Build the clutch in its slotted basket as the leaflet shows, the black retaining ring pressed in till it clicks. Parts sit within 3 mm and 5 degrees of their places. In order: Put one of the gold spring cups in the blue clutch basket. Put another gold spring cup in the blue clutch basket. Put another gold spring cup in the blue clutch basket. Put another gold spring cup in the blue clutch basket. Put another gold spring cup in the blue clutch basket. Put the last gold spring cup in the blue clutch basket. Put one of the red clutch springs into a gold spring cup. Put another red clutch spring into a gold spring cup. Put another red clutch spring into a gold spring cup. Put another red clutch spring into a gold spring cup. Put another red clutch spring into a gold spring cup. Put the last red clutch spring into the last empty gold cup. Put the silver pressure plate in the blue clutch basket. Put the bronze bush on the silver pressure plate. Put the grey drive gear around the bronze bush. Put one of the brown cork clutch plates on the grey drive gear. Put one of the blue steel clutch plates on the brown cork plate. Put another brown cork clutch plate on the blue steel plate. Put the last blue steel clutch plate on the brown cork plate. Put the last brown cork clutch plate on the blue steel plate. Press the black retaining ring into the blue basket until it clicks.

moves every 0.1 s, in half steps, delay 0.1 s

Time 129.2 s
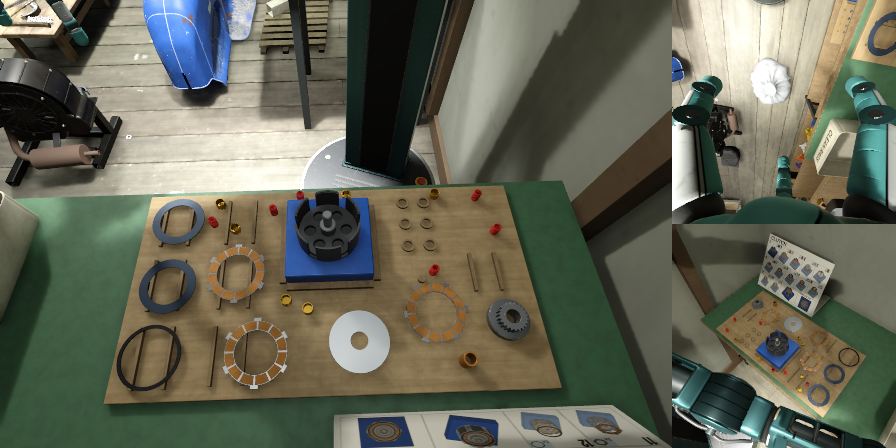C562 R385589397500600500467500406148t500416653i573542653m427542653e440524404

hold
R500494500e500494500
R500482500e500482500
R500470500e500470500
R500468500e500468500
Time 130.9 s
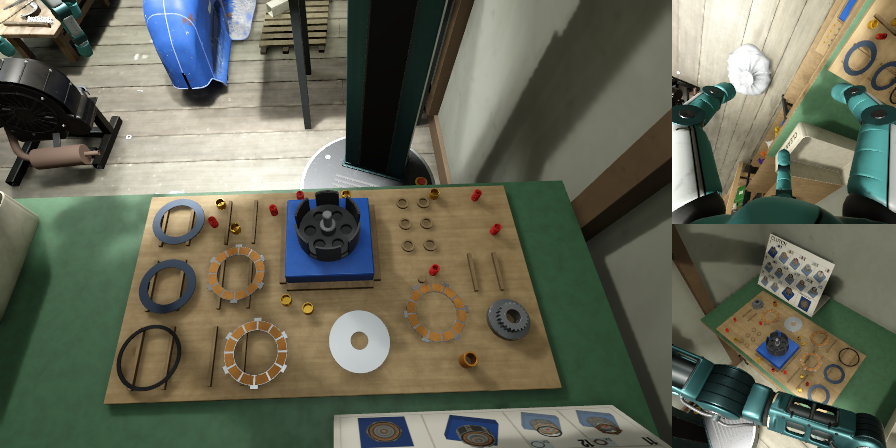C562 R387592384500600491500491400118t500431653i558533653m442533653e446528400

R536536441494462500500t500507500i491495500m509495500
R543536443496460499500t500508500i491495500m510495500
R546536446496460501500t500508500i490494500m510494500
R549534447496462501500t500508500i490494500m510494500
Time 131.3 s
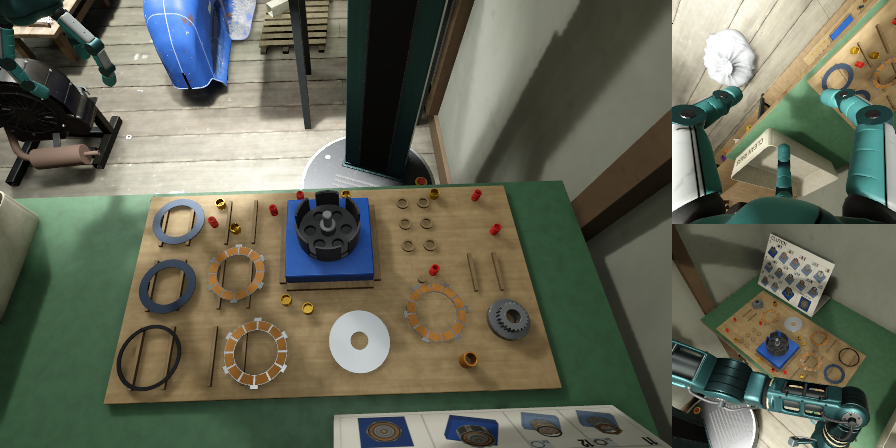C562 R395599372503599488528488405096t500440653i547527653m453527653e454539396

R552534451498462501500t500508500i490494500m510494500
R553530455498462501500t500508500i490494500m510494500
R555530460498462501500t500508500i489494500m511494500
R558530464499460502500t500511500i489494500m511494500
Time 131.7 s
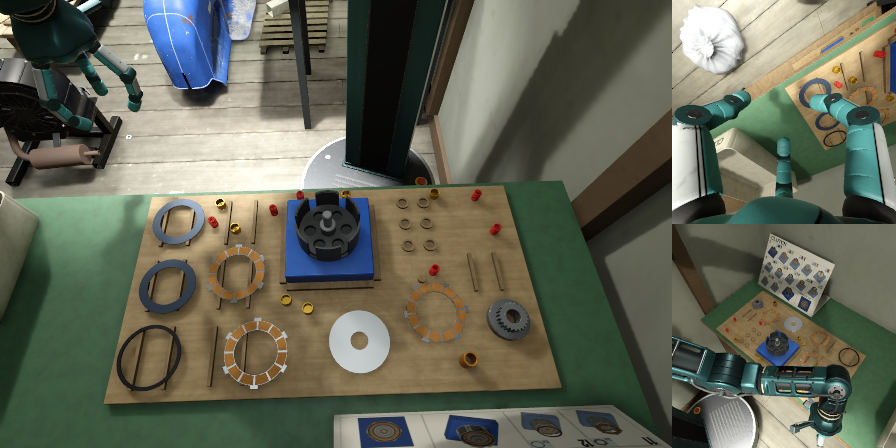C562 R404605363506599488550487414075t500448653i537521653m463521653e463548393

R559528467501460502500t500512500i489493500m511493500
R560526471501462502500t500512500i489493500m511493500
R559522474501462502500t500513499i495497499m506497499
R560522477501462504500t500513499i494497499m505497499
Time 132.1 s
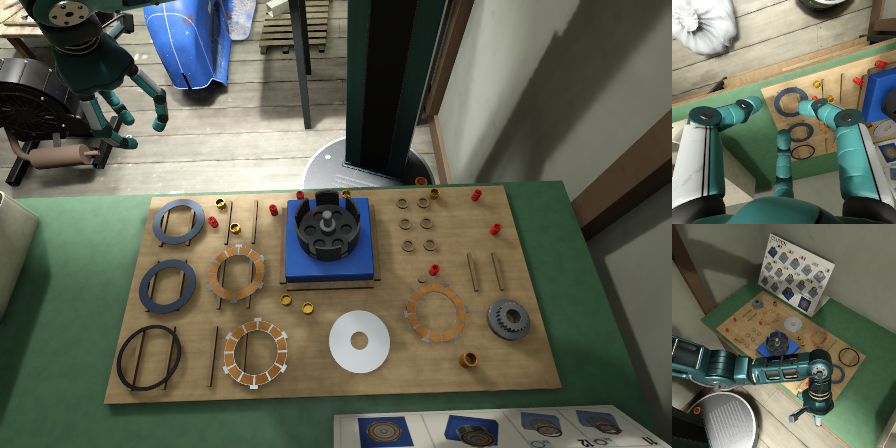C562 R418612355508599491574488434043t500463653i523513653m477513653e474558393

R561520481501462504500t500513500
R560520486501462504500t500504498i492495497m508495497
R561516488501462504500t500516492i476486486m525486486
R560514492504462505500t500503501i500500501m500500501
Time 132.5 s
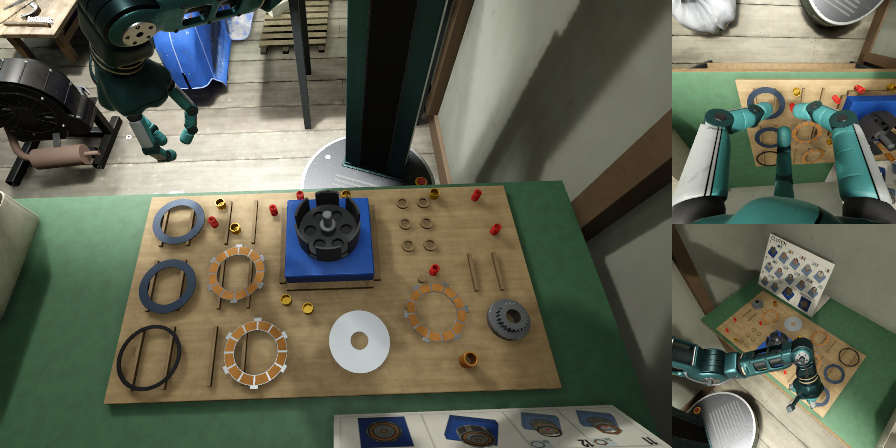C562 R430616351507600494590491457025t500476651i516509651m483510651e484565395

R561512494504460505500t500513496i489493494m511494494
R558510497502462506500t500492504i512507506m488507506
R557508501502462506500t500496502
R556506504504464507500
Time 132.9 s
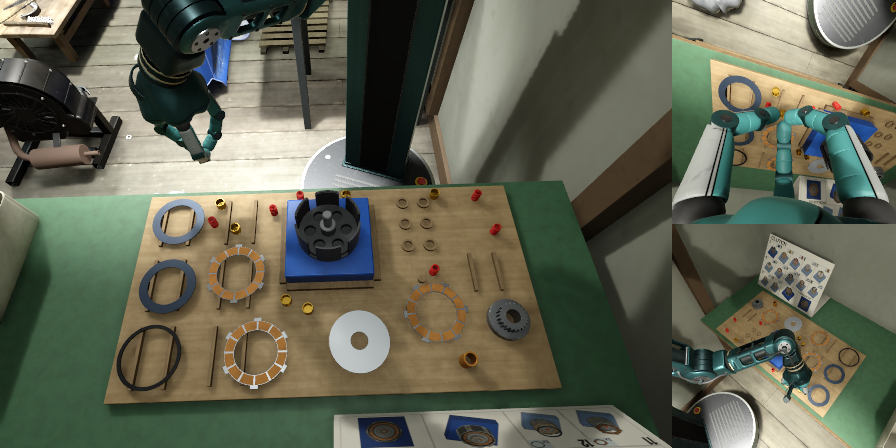C562 R443618350504600497598496483012t500482650i511506649m489506649e494572400

R550504506504468507500
R528502504501480504500
R511502501
hold
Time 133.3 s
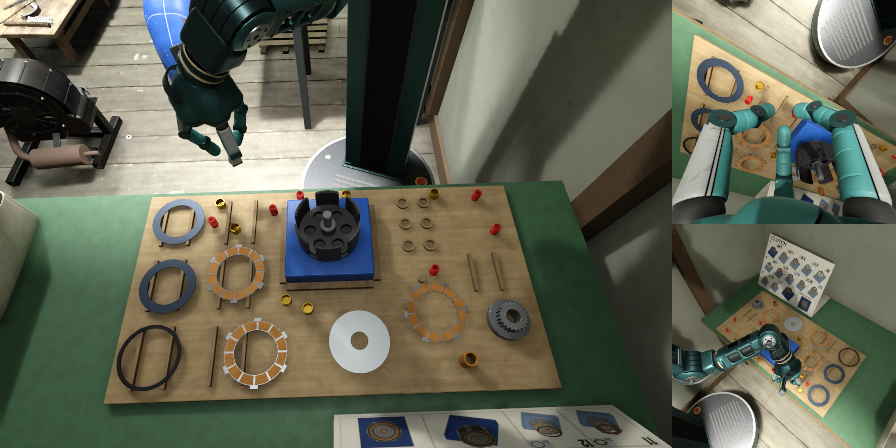C562 R451619351500600500600500502026t500479652i519511652m482511652e502576406

hold
R498500501
B501500501
B509500507
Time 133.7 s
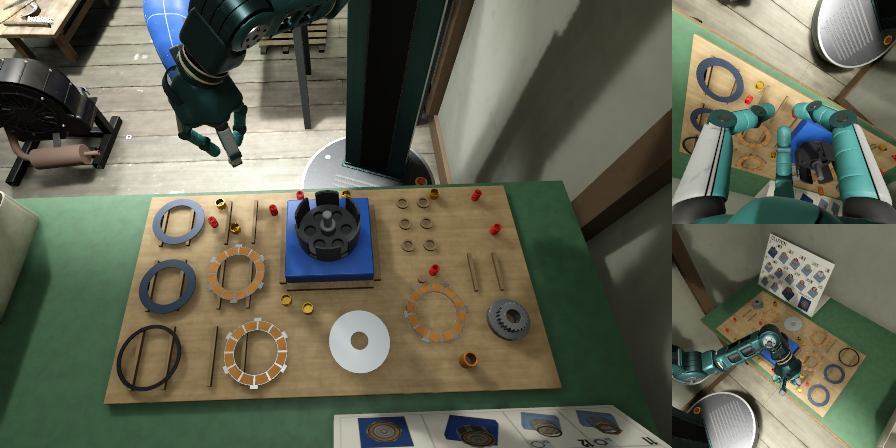C562 R451619351500600500600500502026t500479652i519511652m482511652e502576406

B524500519
B540501533
R499506488 B550502542
B554502545
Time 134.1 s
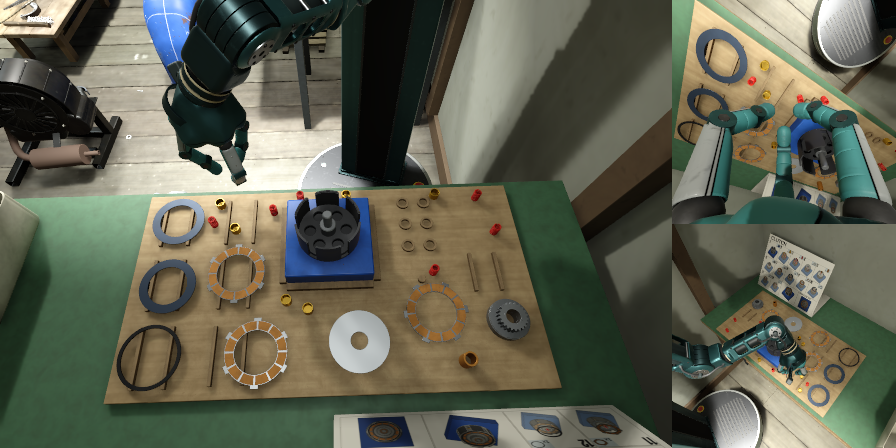C562 R454618337500600499600500508026t500479652i519511652m482511652e501576397

B551502540
R502498502 B541501532
B525501520
hold
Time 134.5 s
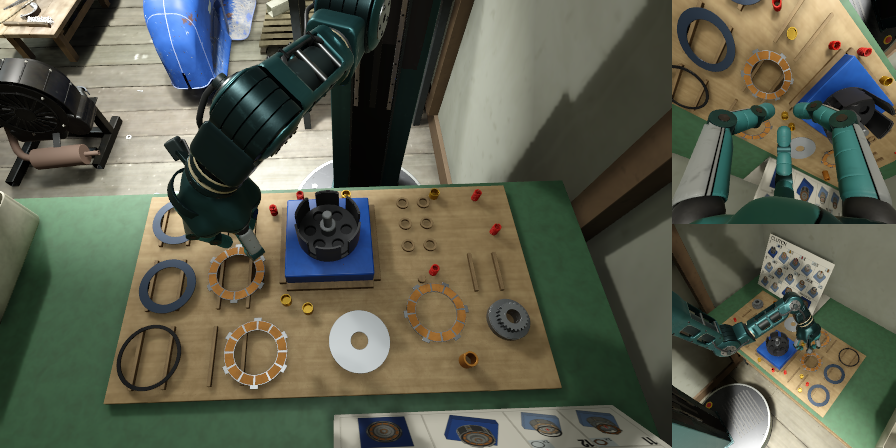C562 R461620310500600500598500518026t500479652i519511652m482511652e502576375

R499494512
hold
hold
hold
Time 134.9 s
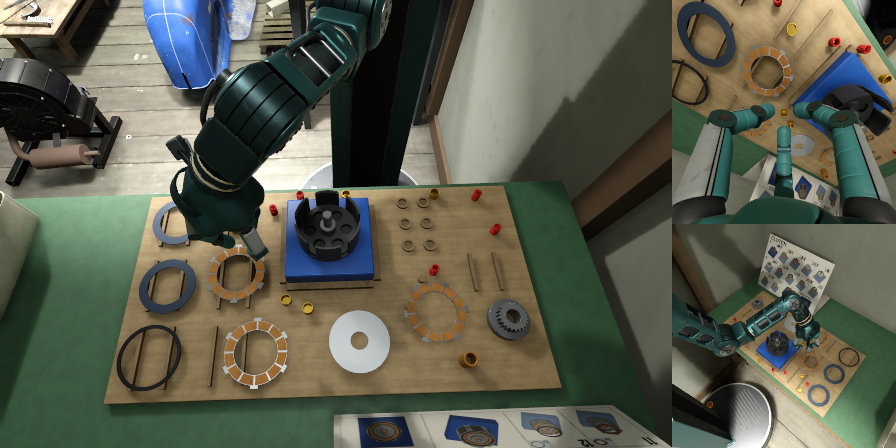C562 R462619310500600499598500520026t500479652i519511652m482511652e502576373

hold
hold
hold
hold
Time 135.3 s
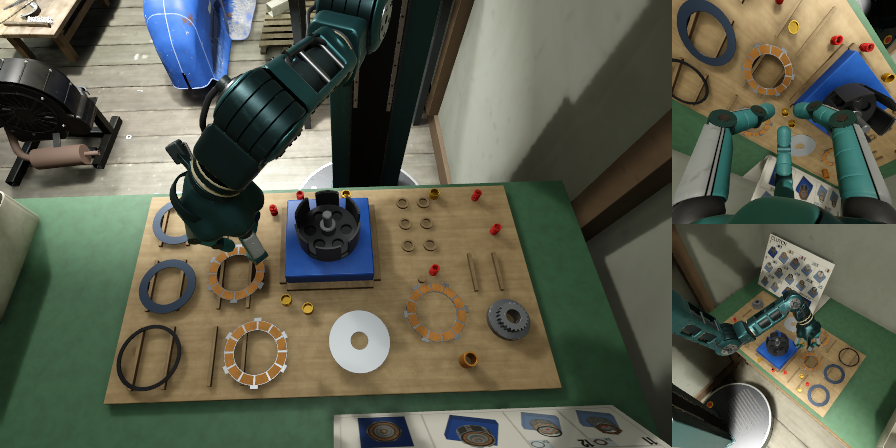C562 R462619308500600500598500520026t500479652i519511652m482511652e502576373

R488504518
R474516533500500502500
R461532547498498504500
R458546555499496506500
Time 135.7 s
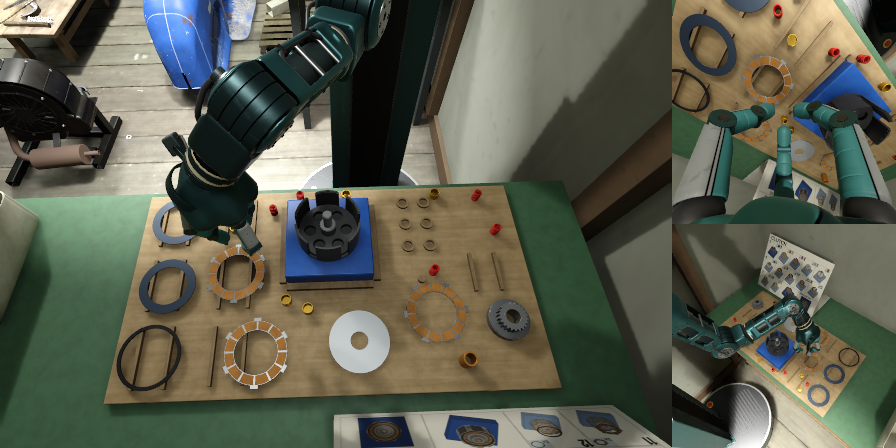C562 R458621313499600500598501520026t500479652i519511652m482511652e502577375

R457556560499496508500
R459560557499498510500
R464560549497498508500
R470556538499498506500
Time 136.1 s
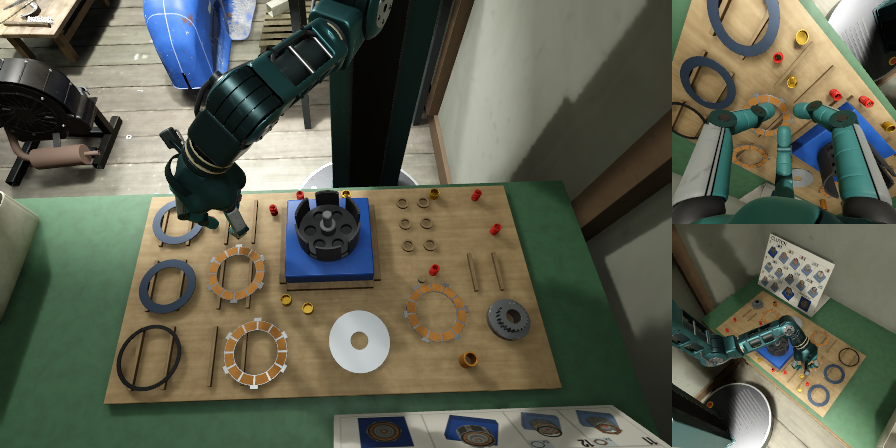C562 R449633325494600499597506522026t500479652i519511652m482511652e504579385

R481548524498498504500
R492538513
R497520504
hold
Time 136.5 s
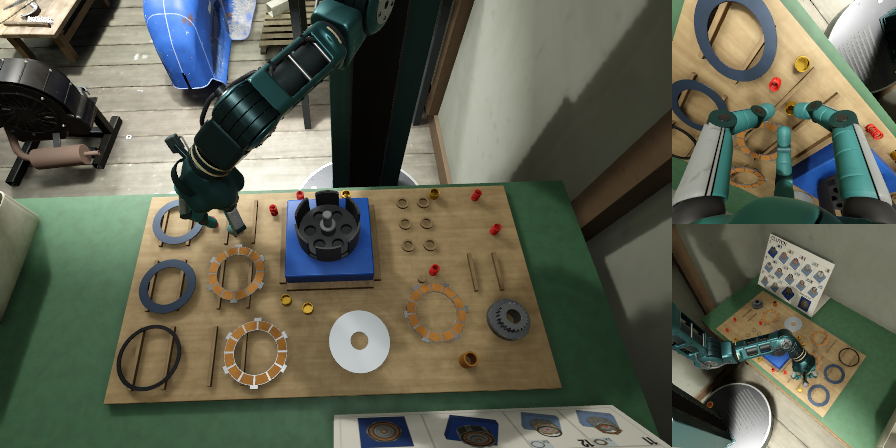C562 R446642330492600498597508523026t500479652i519511652m482511652e505580389

hold
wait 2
R500510502
R500520502
R500524502
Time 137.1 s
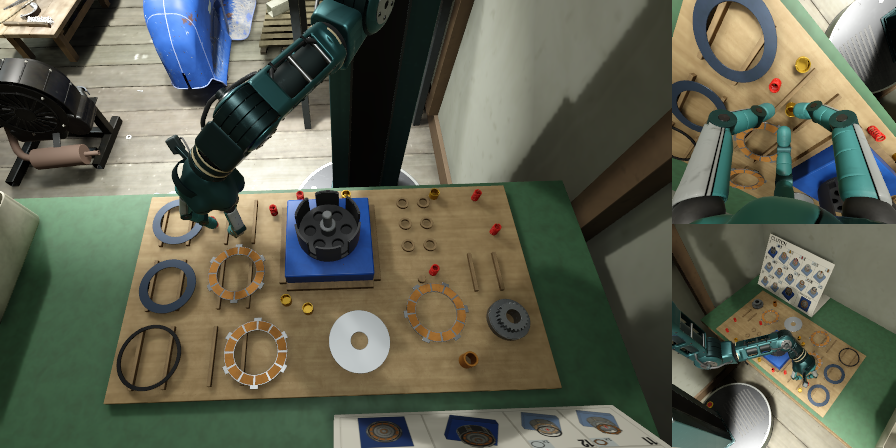C562 R446643330492600498597509523026t500479652i519511652m482511652e505580389

R502522500
R502520500
R500514498
R500508500
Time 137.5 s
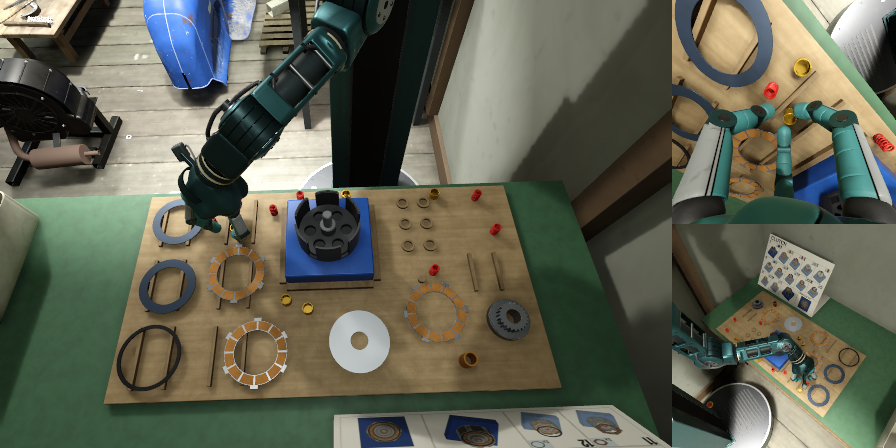C562 R446648330492600498597509523026t500479652i519511652m482511652e505580389

hold
hold
hold
R500500500i497498500m503498500
hold
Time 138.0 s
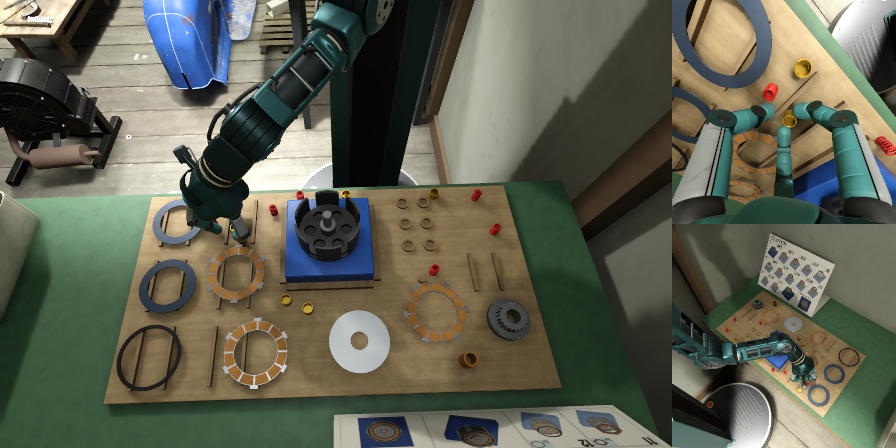C562 R446649330492600498597509523026t500479652i519511652m482511652e505580389

hold
hold
Ri498499500
Ri497498500m502499500
Rm503498500
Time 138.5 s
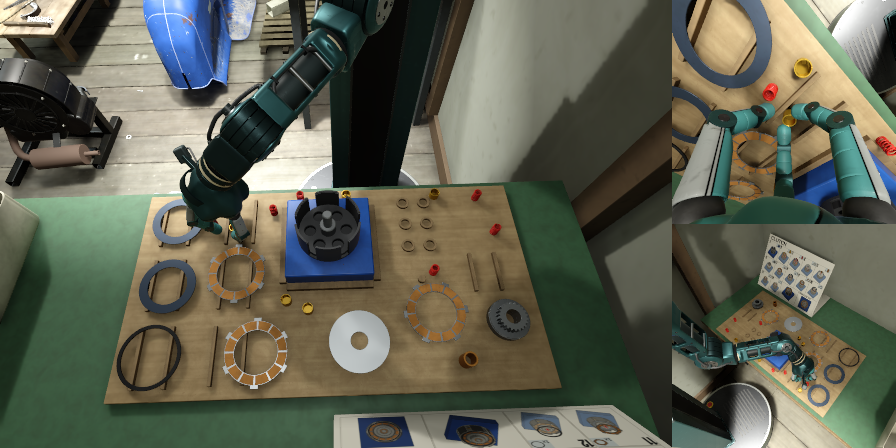C562 R446649330492600498597509523023t500479652i516510652m484509652e505580389

Ri496498500
Rm504498499
Ri496498498
Rm504498498
hold
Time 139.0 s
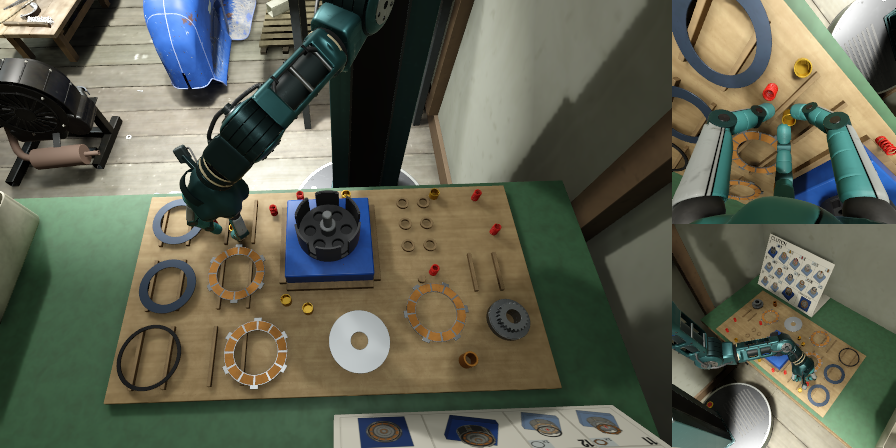C562 R446648330492600498597509523021t500479652i515509653m484509653e505580389

R500498500
R502478500
R506454501500498500500
R518436496500486500500
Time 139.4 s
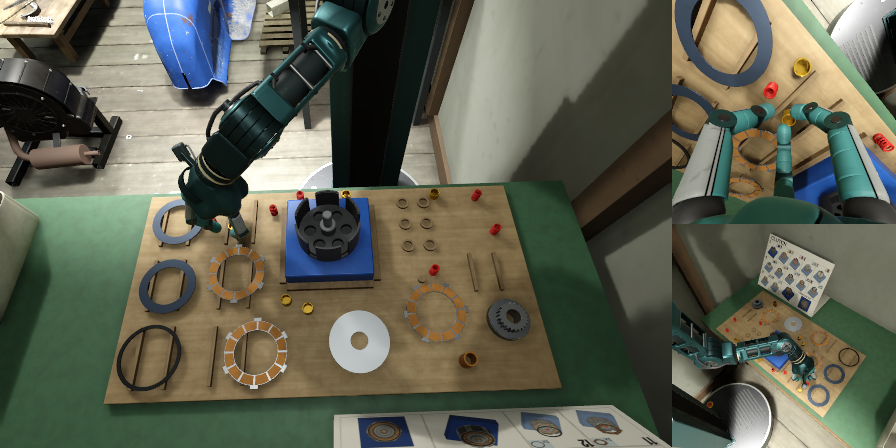C562 R446646330492600498597509523021t500479652i515509653m485509653e505580389

R531430490500474500500
R542434485500468500500
R548444482502466500500
R552458480502464500500
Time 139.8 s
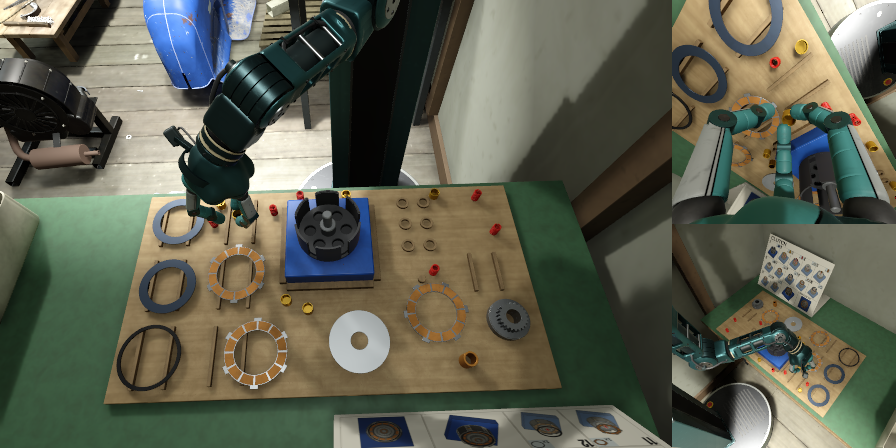C562 R453632328492600496591509540021t500479652i515509653m485509653e508581393

R554466479500464500500
R556472481500464498500
R556472479500464498500
R558472477500464500500
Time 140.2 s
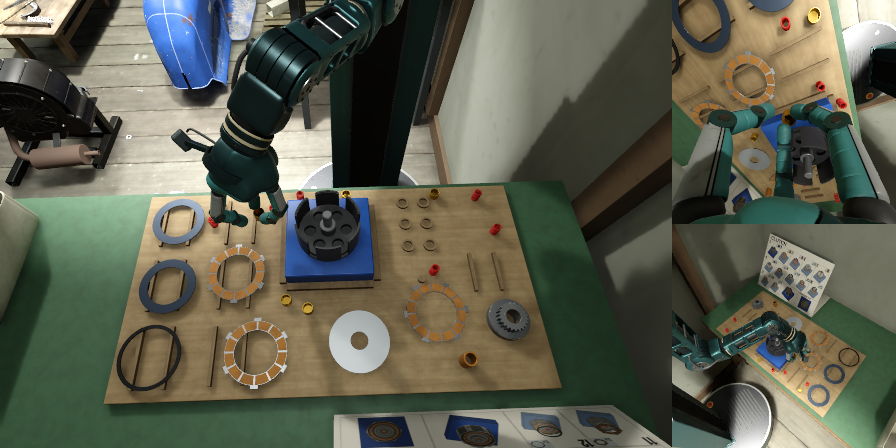C562 R464625323493600495578509562021t500479652i515509653m485509653e511581395

R560474477500464500500
R566478476500464498500
R567486474500466498500
R564510476500470500500
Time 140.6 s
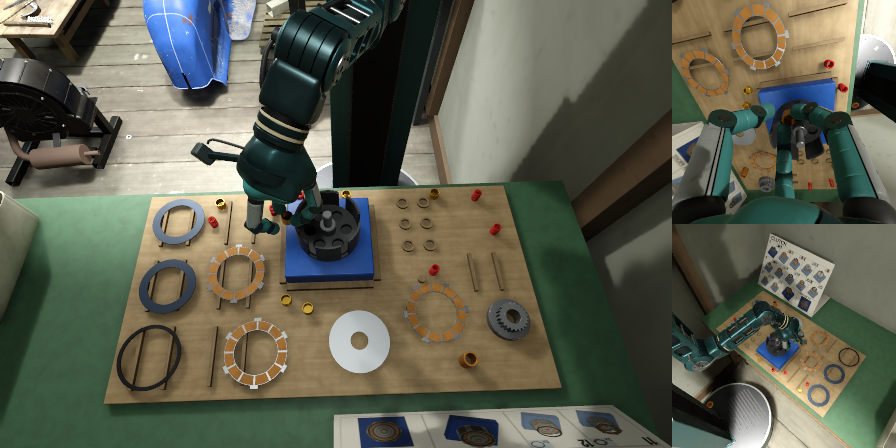C562 R478620318494600493559509580021t500479652i515509653m485509653e512581396

R554532479500478500500
R535544488500488498500
R515538494
R504524500
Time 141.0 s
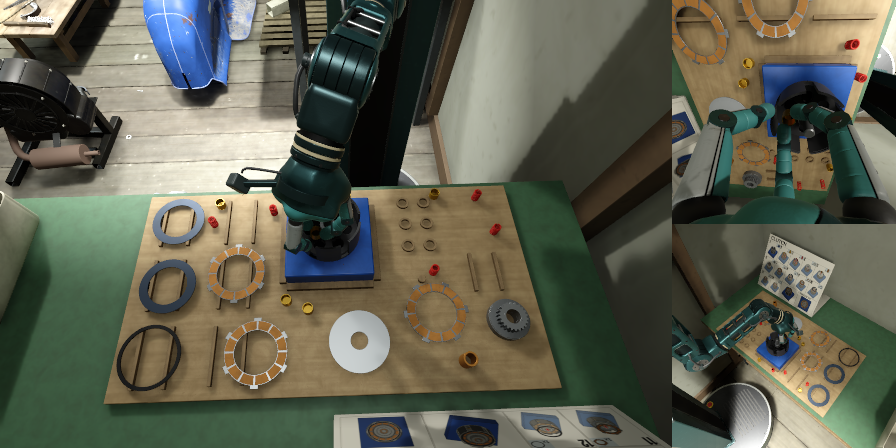C562 R487626314495600493548509588021t500479652i515509653m485509653e513581397

hold
hold
hold
R500510500
R500522502
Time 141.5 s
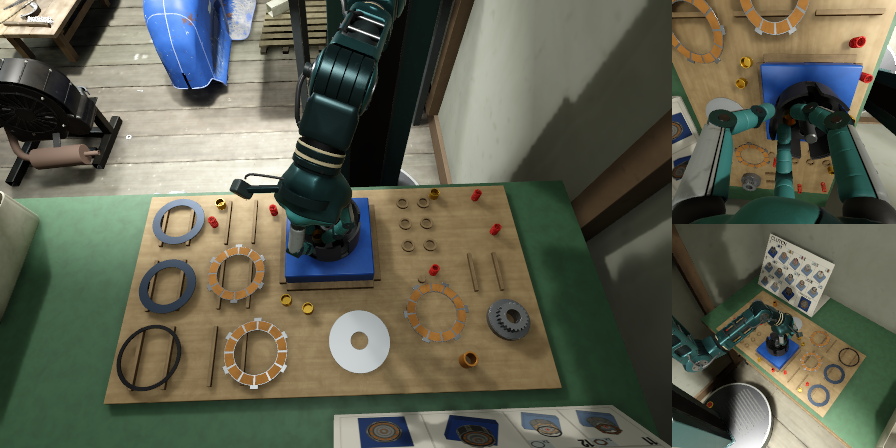C562 R487628314496600492548509587021t500479652i515509653m485509653e513581398

R500526502
R500524502
R500520500
R500514500
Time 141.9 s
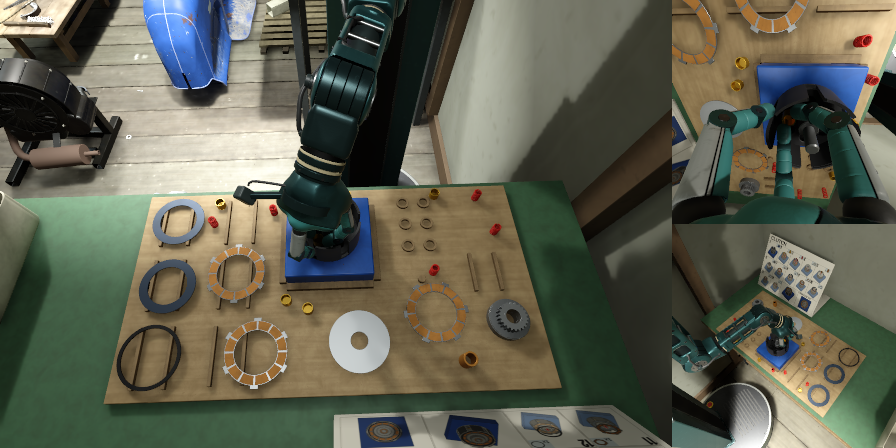C562 R487633315496600492548509587021t500479652i515509653m485509653e513581399

R500506500
R500502500
hold
hold
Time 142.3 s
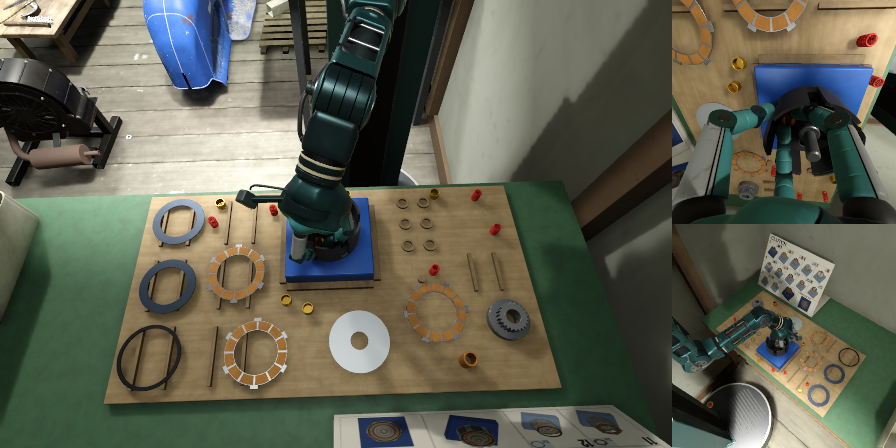C562 R487635315496600492548509587021t500479652i515509653m485509653e513581399

hold
Ri500500499m500500499
Ri499500500m501500500
Rt500499500i501500500m499500500
Rt500498500i501501500m499501500
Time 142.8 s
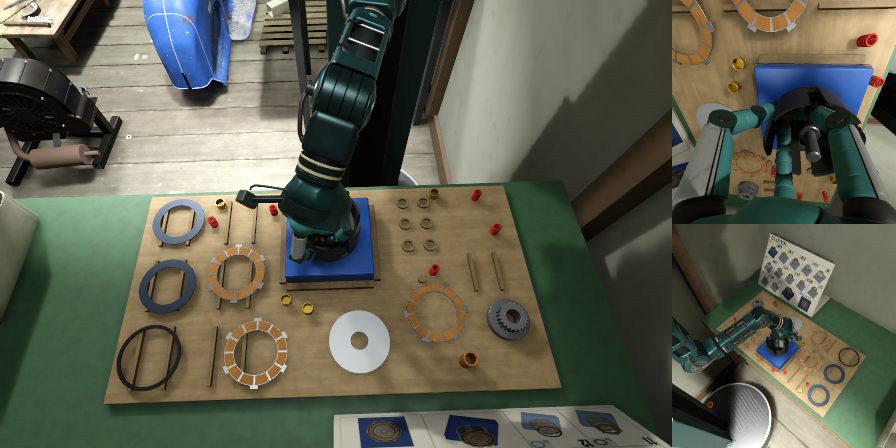C562 R487635315496600492548509587022t500479652i516509653m484509653e513581399

Rt500497500i502501500m498501500
Ri502501500m498501500
Rt500499500i503502500m497502500
Rt500501500
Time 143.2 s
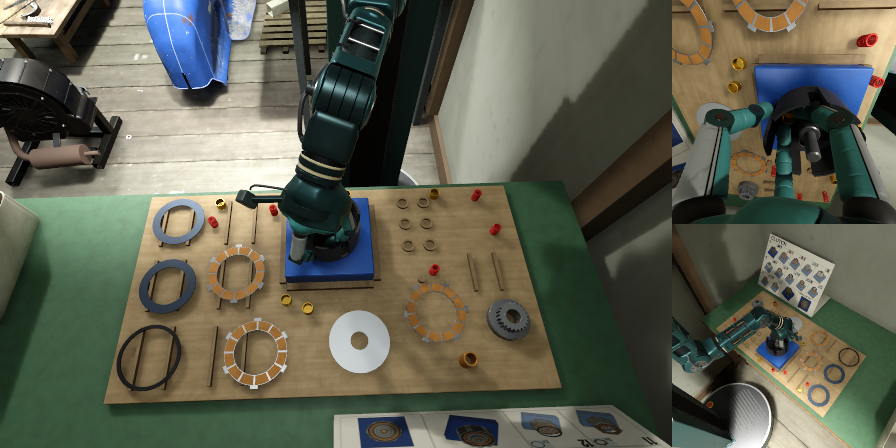C562 R487635315496600492548509587027t500476652i518510653m482510653e513581399

hold
R500498500
R500496500
R500494500
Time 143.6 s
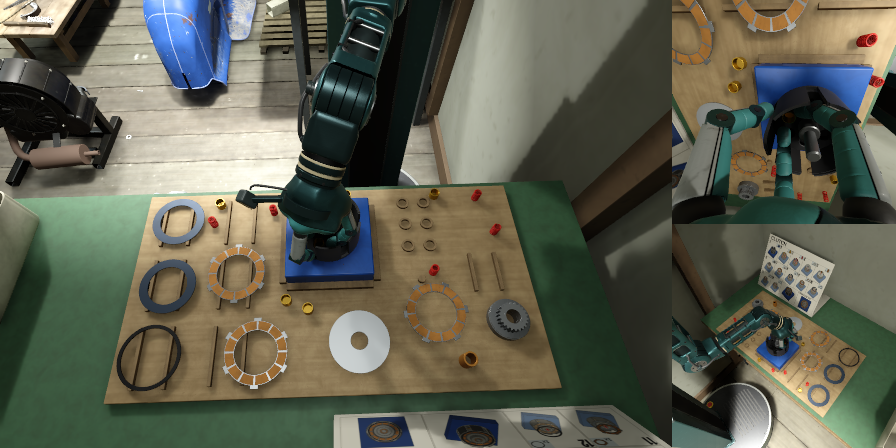C562 R487634315496600492548509587029t500477652i520511653m480512653e513581399

R500480500
R500458500
R504436503
R515418510
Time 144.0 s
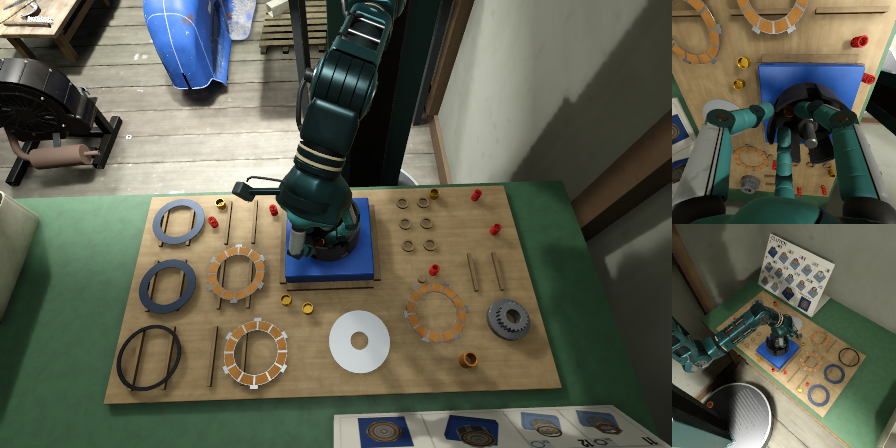C562 R487628315496600492548509587029t500477652i520512653m480512653e513581399

R539434522
R567474538504500498500
R587512550505500493500
R591526556505500493500
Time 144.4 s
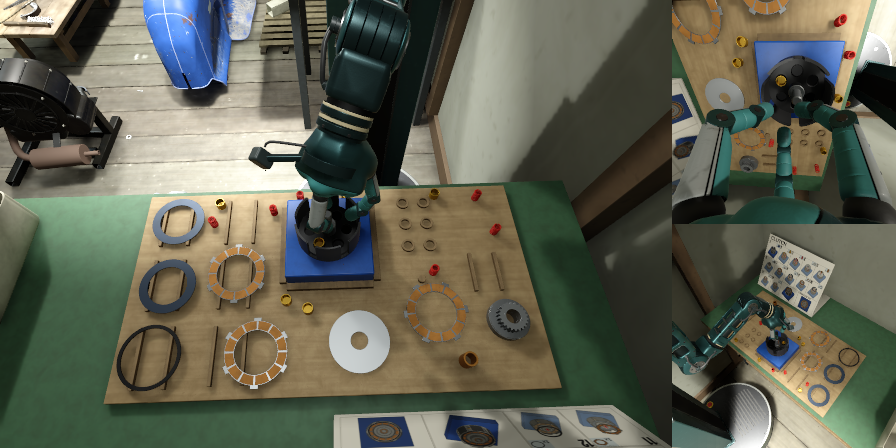C562 R497618320497600493548508588029t500477652i520512653m480512653e513581401

R591530556505500491500
R591528554505500491500
R591528552505500491500
R591528552505500491500
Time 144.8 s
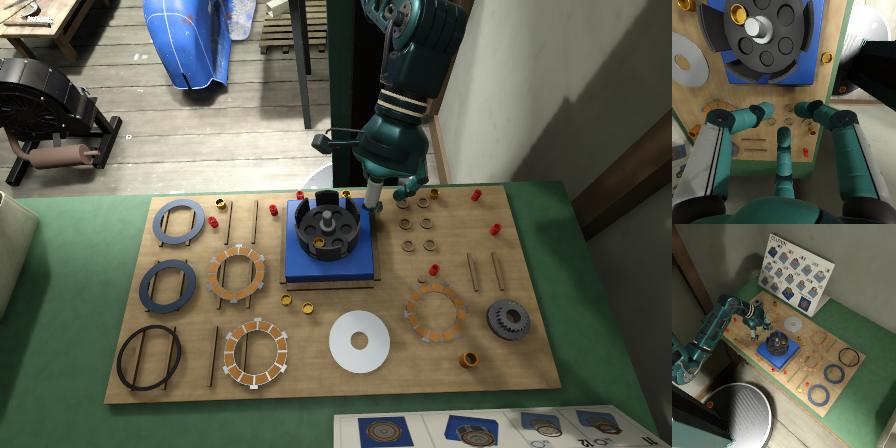C562 R517624332502600496548503588029t500477652i520512653m480512653e512581412

R591532554507500491500
R591534554505500491500
R584540548503500494500
R571550540503500496500
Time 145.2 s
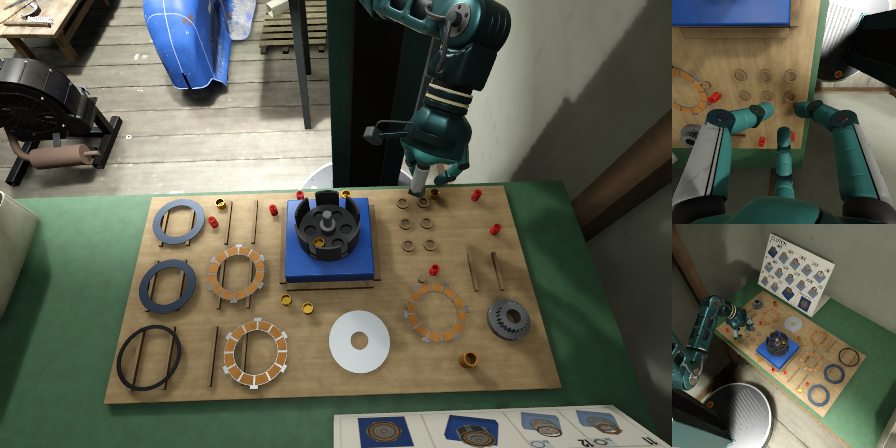C562 R533630341506600499548498588029t500477652i520512653m480512653e506580414

R552554528
R528550517
R513536507
hold
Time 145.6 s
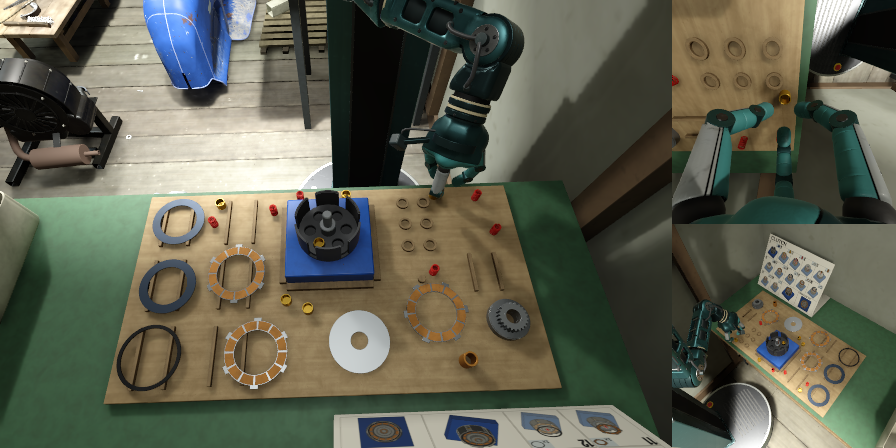C562 R545641348507600500548496588029t500477652i520512653m480512653e504580411

R500502500500500498500
hold
hold
R500516500500494500500t500501500i499499499m501499499
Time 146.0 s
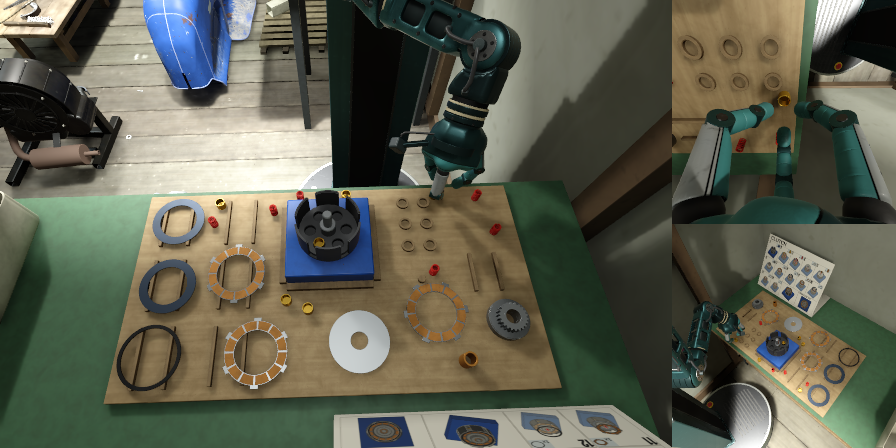C562 R545642348508600500548496588029t500477652i520512653m480512653e504580411

R498530502500490500500
R498532502t500501500
R500524500
R500514500
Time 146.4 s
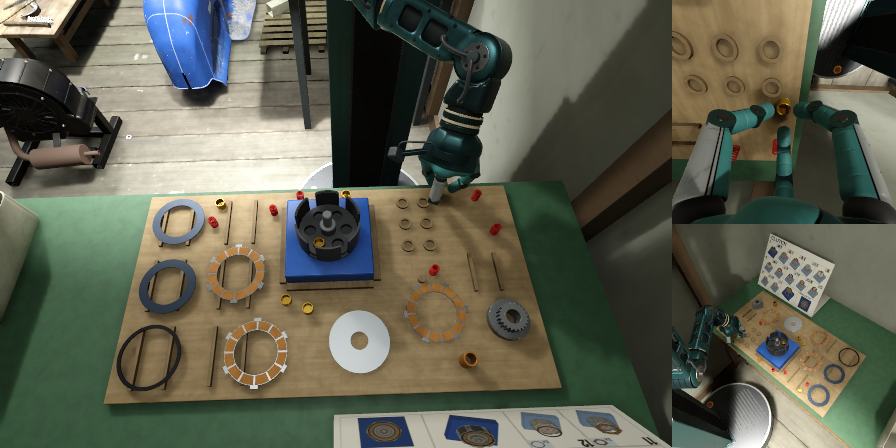C562 R545647348508600501544495590027t500478652i519511652m481511652e504580412

hold
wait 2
Rt500504500i497498500
hold
hold
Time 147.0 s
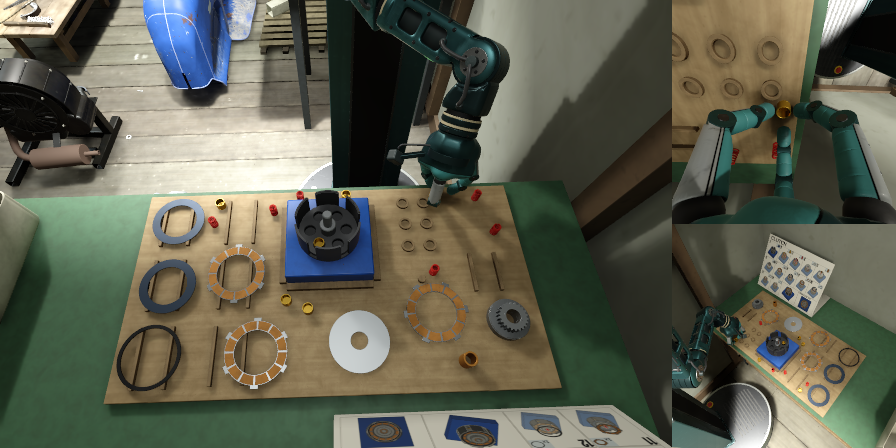C562 R545649348508600501544496590026t500479652i518511652m481511652e504580412

hold
Rt500501500i498499500
Rt500502500i497498500
Rt500503500
Ri496498500
hold
Rt500503499i496498499
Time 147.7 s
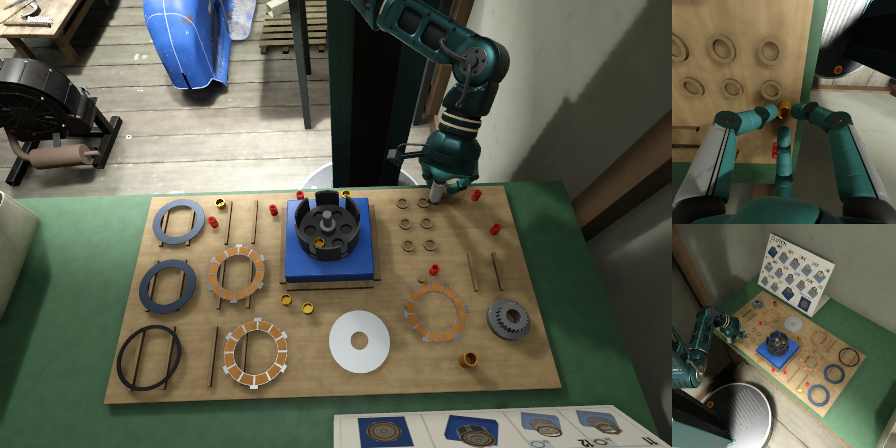C562 R545649348508600501544496590022t500482653i515509653m481511652e504580412

Rt500503498i496498498
Rt500502497i496498496
R500498500
R498480498
R494458497
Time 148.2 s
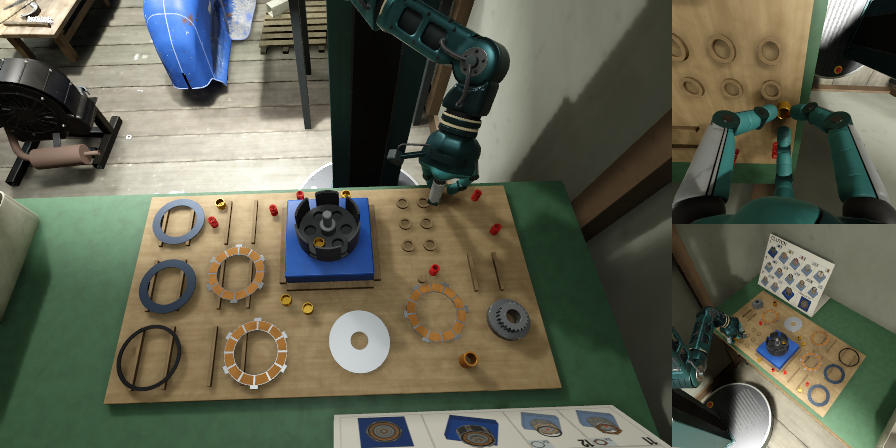C562 R545649348508600501544496590021t500482652i515509652m481511652e504580412

R481436490
R466428482
R448432470500502500500
R435442459
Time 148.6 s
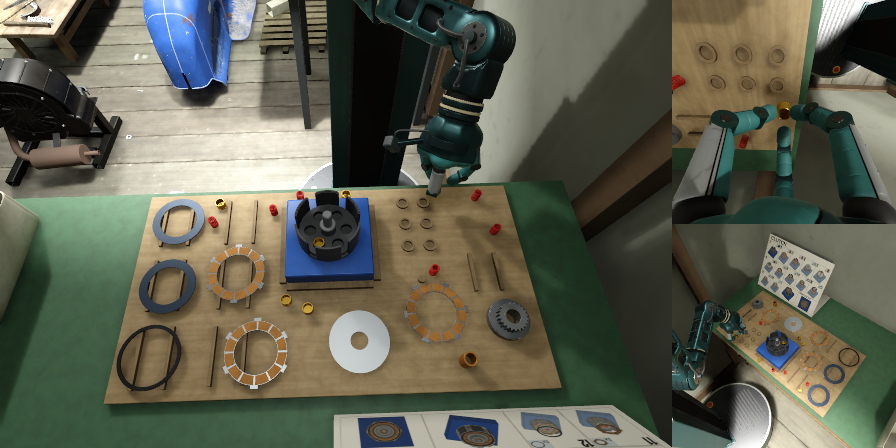C562 R541637346509600501544496590021t500482651i515509651m481511652e504580414

R426454454500502500500
R420464451500502502500
R417470449500504502500
R417470449
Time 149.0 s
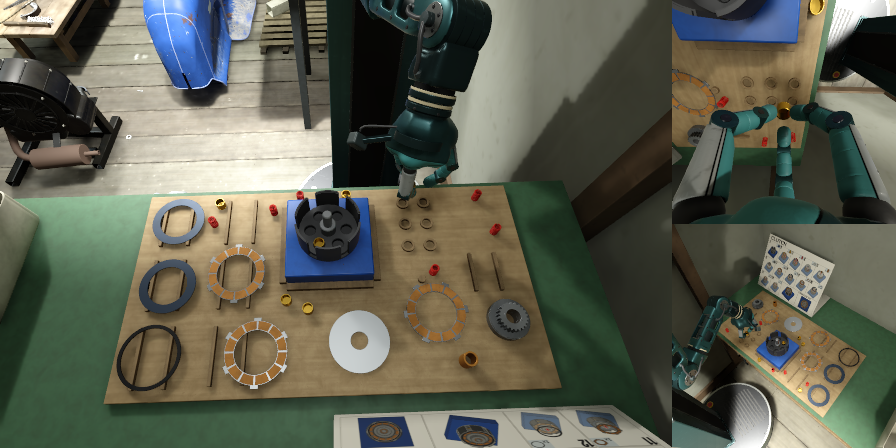C562 R526627337509600501546495589021t500482651i515509651m481511652e509580414

R417470449
R420474451
R430498458500502500500
R448524470
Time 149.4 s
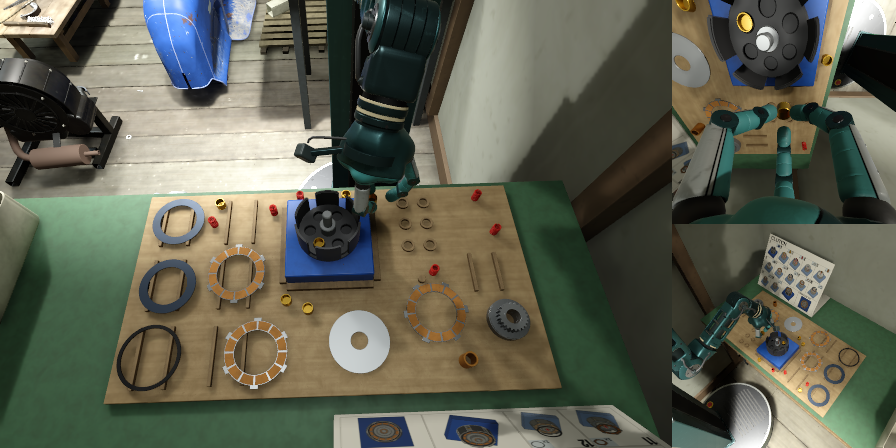C562 R509621327509600501547495588021t500482651i515509651m481511652e514581405

R472538485
R489536495498500502500
R498522500
hold
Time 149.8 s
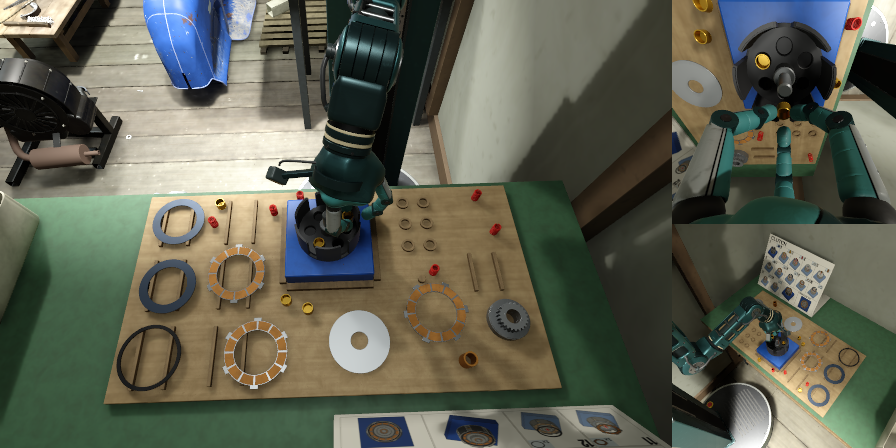C562 R502627323509600501548495588021t500482651i515509651m481511652e514581402

R502500500
hold
R500502500
R498512500
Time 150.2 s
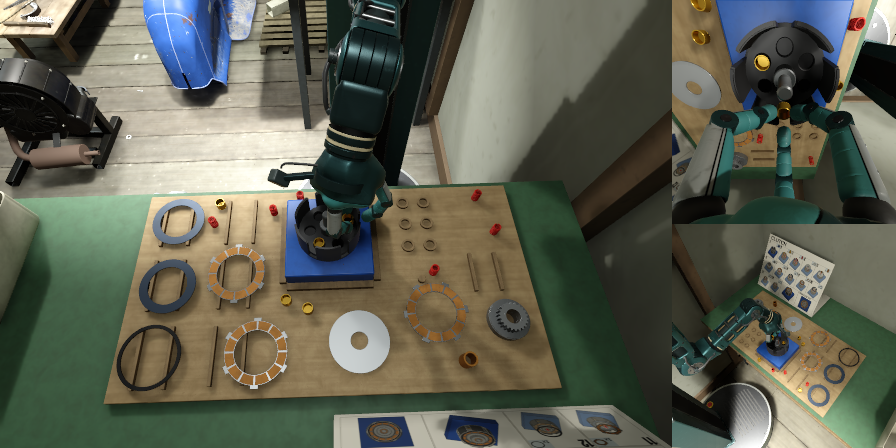C562 R502628323509600500547496588021t500482651i515509651m481511652e514581403

R496522502
R496526502
R498526500
R500522500
